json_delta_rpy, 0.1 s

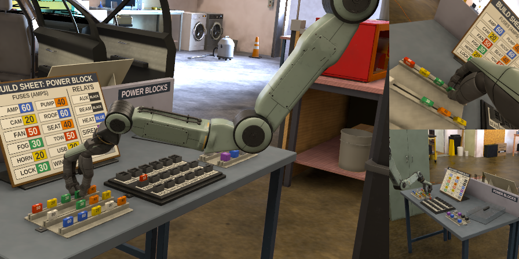R 638 354 36, 0 0 -100, 100 3 0, 7, tips 19 43 149, 31 69 150, 8 69 150, -13 49 80. Base. Camera -454 1342 613, 57 -78 -25, -80 -60 8

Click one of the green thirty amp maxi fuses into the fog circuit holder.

{"arm": {"grip": 0.00, "thumb": {"thumb_x": 0.0, "thumb_y": -1.9, "thumb_z": -0.8}, "index": {"index_x": 0.1, "index_y": 2.4, "index_z": -0.9}, "middle": {"middle_x": 0.0, "middle_y": 3.6, "middle_z": -0.9}}}
